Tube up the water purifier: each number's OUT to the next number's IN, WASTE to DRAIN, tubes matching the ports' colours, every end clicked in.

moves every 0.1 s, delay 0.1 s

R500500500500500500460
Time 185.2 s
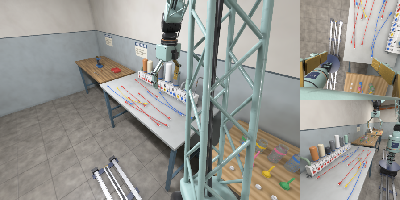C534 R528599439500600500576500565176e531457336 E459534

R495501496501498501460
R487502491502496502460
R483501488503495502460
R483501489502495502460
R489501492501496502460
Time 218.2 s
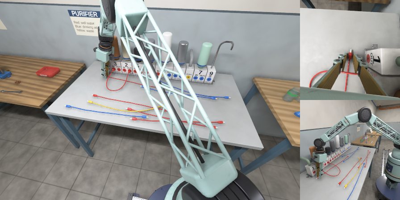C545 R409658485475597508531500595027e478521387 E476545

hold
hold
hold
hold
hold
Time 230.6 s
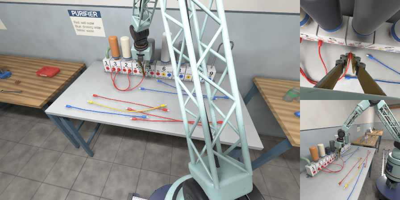C545 R493647470505597525598500480015e513483368 E476545

R503508508501500500500
hold
hold
hold
R501500504
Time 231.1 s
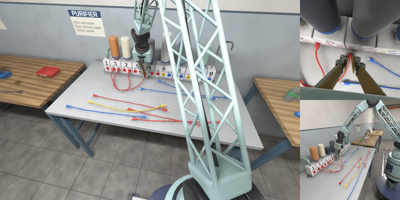C545 R494649473505596526598500480015e513485370 E476545

R501500507
R502500509
R502500509
R502500509501500500500
R502500511
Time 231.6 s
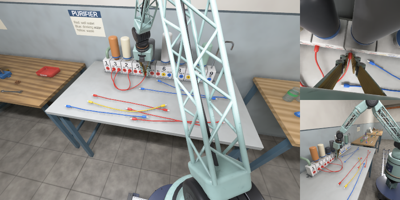C545 R494649476505597525598500480015e513487372 E476545

R503500514503500500500
R503500514504500500500
R503500516505500499500
R503500518506500499500
hold
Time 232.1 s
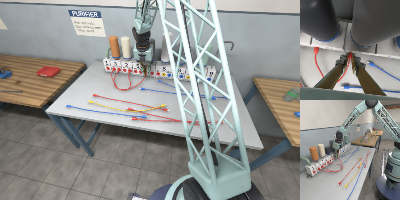C545 R495649479506596526598499480015e513488373 E476545

R502500513
R502500509503500500500
R501500505502500500500
R501500502501500500500
R500500500500500500500
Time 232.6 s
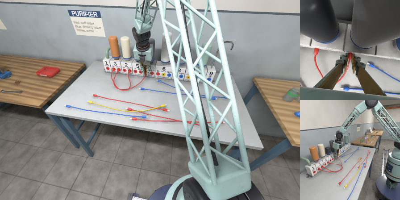C545 R495649478505596526598500480015e513487373 E476545

R501500499
R501500499
hold
hold
R501500499500500500512
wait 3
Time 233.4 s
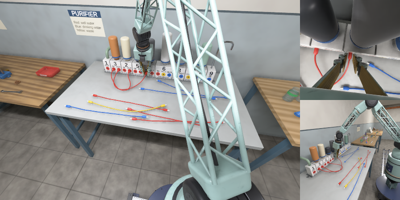C545 R495649478505596526598500480027e513487372 E476545

R499496497
R498487493
R499476487500499500500
R501468482499495500500
R507471481499489500500
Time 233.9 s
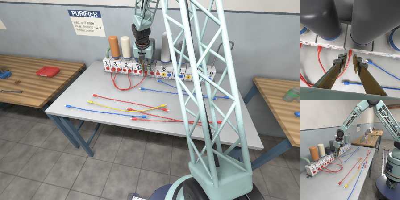C545 R495640473504596527599500483027e515480365 E476545

R514481484499482499500
R519491488499477499500
R521497492499476500500
R520500494499477500500
R520502495499477499500
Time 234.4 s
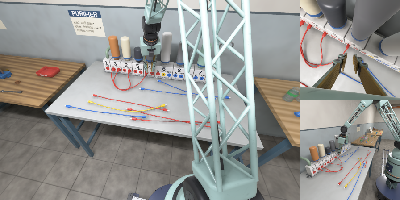C545 R504634467495596527597499523027e525473359 E476545

R520502495499477499500
R520502496500477499500
R520502495500477499500
R520503495500477500500
R521505496500476500500
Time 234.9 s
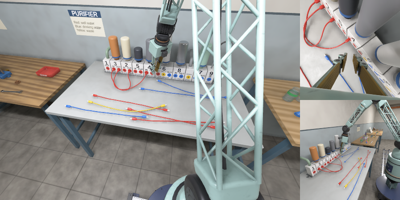C545 R515636464485596523579497562027e535473359 E476545

R522508498500476499500
R521513501500478499500
R516517504500483499500
R509518506500491500500
R503513505500497500500
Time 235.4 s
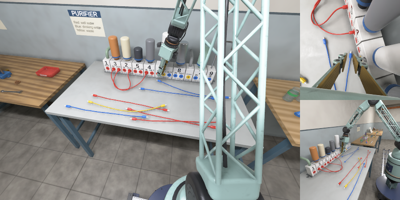C545 R524643465479596517553497585027e542478367 E476545

R502507503
hold
hold
hold
R500510500501500499500
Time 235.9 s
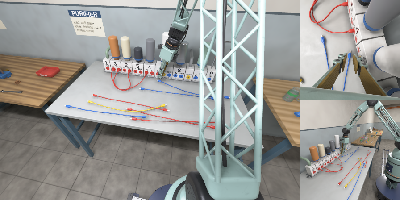C545 R524644465479596517553497585027e543479368 E476545

R500521500
R500528501502500498500
R501526500502500498500
R500519499
R500513500
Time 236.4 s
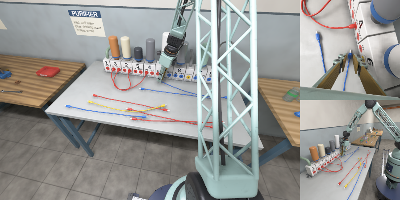C545 R524657465481596519552494585027e541484374 E476545

R500506500
hold
R500501500501500500473
hold
hold
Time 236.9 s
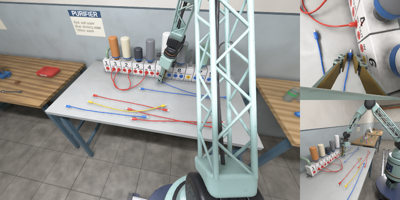C545 R524658466481596520553493585020e542485374 E476545

R500501500
hold
hold
hold
hold
R500489498
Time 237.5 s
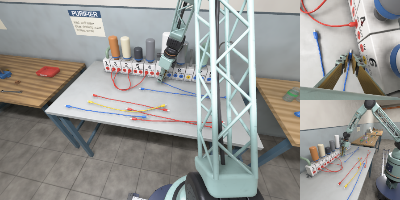C545 R524658465481596520553493585015e541485374 E476545

R499477496
R500463493499502500500
R503458491499506500500
R510459488499514500500
R516468487498522501500
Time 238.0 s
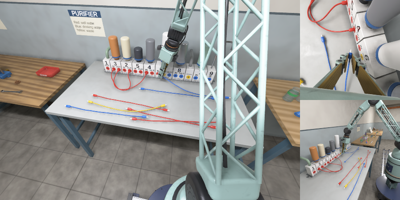C545 R526639461483596522562493578015e542473361 E476545

R519482487498526501500
R520492488498527501500
R521498489498528501500
R521500490498528501500
R520500490499528500500
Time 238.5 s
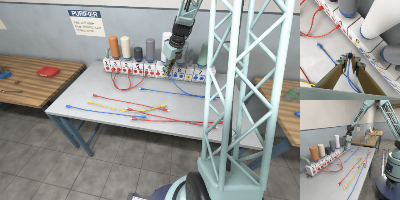C545 R537634455492596526592498538015e544467352 E476545

R520501490499528500500
R520502491499527500500
R521505494499527500500
R519512500499524500500
R517519507500519500500
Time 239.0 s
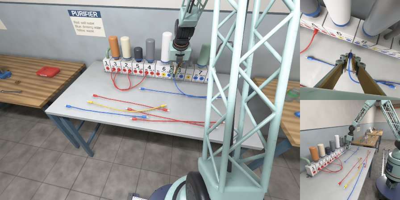C545 R548637451503597526599500490015e545467351 E476545

R511525515500511500500
R506526519
R504521519
R504513516
R502506508
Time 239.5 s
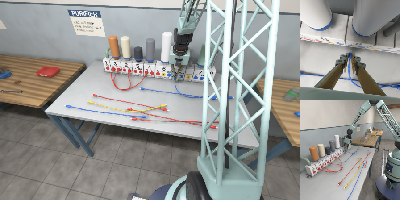C545 R552648460505597525598500480015e546476364 E476545

hold
R500499500
hold
hold
R501500503
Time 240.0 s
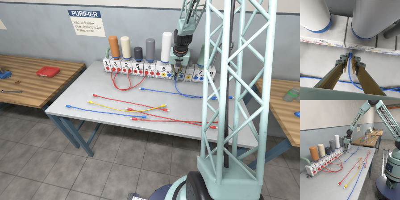C545 R552649461505597526598500480015e546476364 E476545

R501500507
R502500509
R502500509
R502500509501501500500
R502500511502501500500
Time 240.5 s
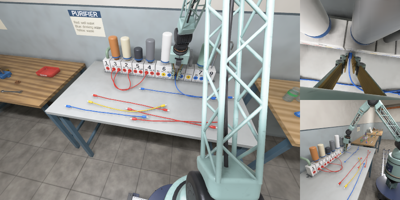C545 R553649464505597525598500480015e546478366 E476545

R502500513503500499500
R502500514504500499500
R503499516505500499500
R503499517
R503499515505500500500
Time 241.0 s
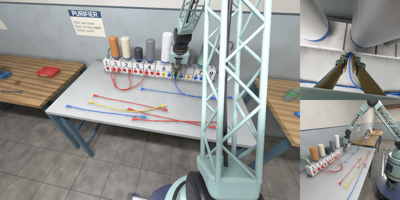C545 R553649467505597525598500480015e547479368 E476545

R502499513
R502499510505500499500
R501499506502500499500
R500499503
R500499500501500500500
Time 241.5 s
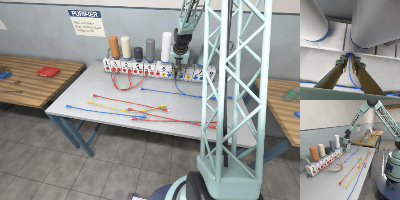C545 R553649466505597525598500480015e546478367 E476545

hold
hold
R500499499500500500512
hold
hold
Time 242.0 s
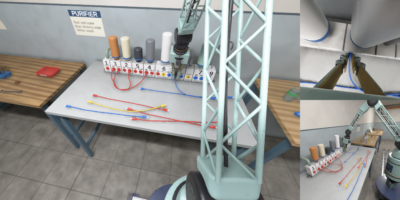C545 R553649466505596526598500480021e547478367 E476545

hold
R500498500
R500490497
R500480493500501500500
R507471486500504500500
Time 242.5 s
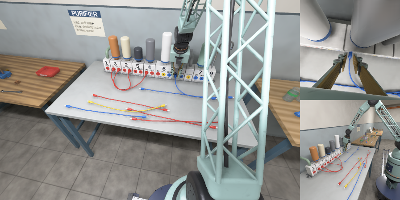C545 R553644465505596526598500479027e546475363 E476545

R517469481499509500500
R530476477499514500500
R541486475499519500500
R549494475499522500500
R551497475499523499500
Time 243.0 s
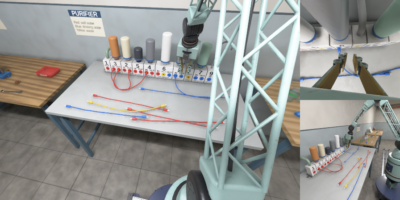C545 R570633452511596524588501453027e552467351 E476545

R553500476499524499500
R554500475499525499500
R554501474498524499500
R553501475498524498500
R554501475498525498500
